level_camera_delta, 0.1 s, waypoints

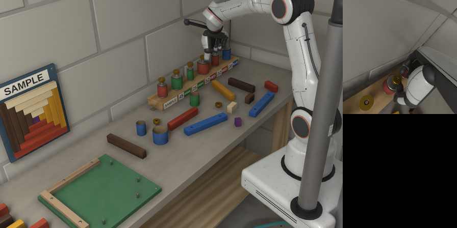R 117 736 1604, -14 99 2, 21 0 98, 17, tips 18 38 154, 25 93 156, 9 61 105, -14 57 94, -30 56 84. Base. Camera 832, -3 54 84, 100 5 0

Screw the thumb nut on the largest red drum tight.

R477498510501502499497t507503500i500500500m500501499r500500499l500500500 B500500500
